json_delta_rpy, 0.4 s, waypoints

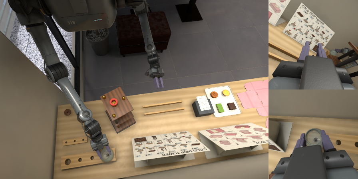R 697 -21 147, 68 19 -71, 26 -97 0, 48. L 341 383 251, 99 2 -13, 7 -89 45, 26. Base. Camera 763 146 1164, -42 7 -90, 15 99 0

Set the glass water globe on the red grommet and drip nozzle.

{"right": {"position": {"x": -1.2, "y": 2.7, "z": 60.9}, "rotation": {"roll": 0.1, "pitch": -0.1, "yaw": 0.0}, "grip": 0.40}, "left": {"position": {"x": -0.1, "y": -0.1, "z": 0.0}}, "base": {"forward": -0.1, "left": 0.2, "turn_left": 0.0}}
